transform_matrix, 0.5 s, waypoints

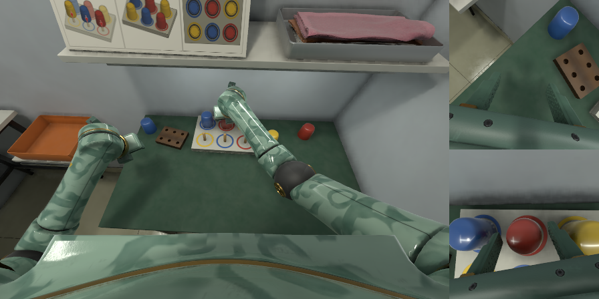R 616 -8 75, 50 7 -87, 16 -99 1, 70. L 418 332 119, 44 24 -87, 49 -87 1, 70. Base. Head 0 58. Camera 120 0 605, 53 0 -85, 0 -100 0
right matrix: 0.854 0.160 0.496 0.616 0.142 -0.987 0.073 -0.008 0.501 0.008 -0.865 0.075; gripper: 0.070
left matrix: 0.752 0.491 0.439 0.418 0.427 -0.871 0.241 0.332 0.501 0.006 -0.865 0.119; gripper: 0.070
base: 0.000 0.000 0.000
head: 0.001 1.012

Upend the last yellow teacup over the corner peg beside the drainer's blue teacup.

right matrix: 0.854 0.158 0.495 0.592 0.141 -0.987 0.073 -0.015 0.501 0.008 -0.866 0.113
left matrix: 0.752 0.491 0.440 0.418 0.427 -0.871 0.242 0.331 0.502 0.006 -0.865 0.119
base: 0.000 0.000 0.001
